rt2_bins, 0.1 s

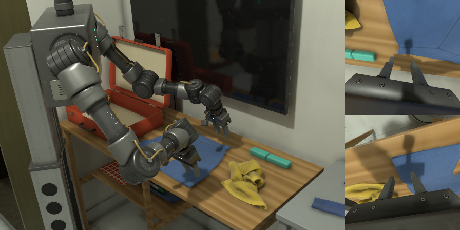R 443 -135 816, 28 20 -94, -59 81 0, 44. L 615 78 850, 26 16 -95, -51 86 0, 44. Base. Camera 261 -1461 1727, 8 89 -44, 99 -12 -7

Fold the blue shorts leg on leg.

0 128 128 127 128 128 128 154 129 128 125 128 128 128 153 128 128 128
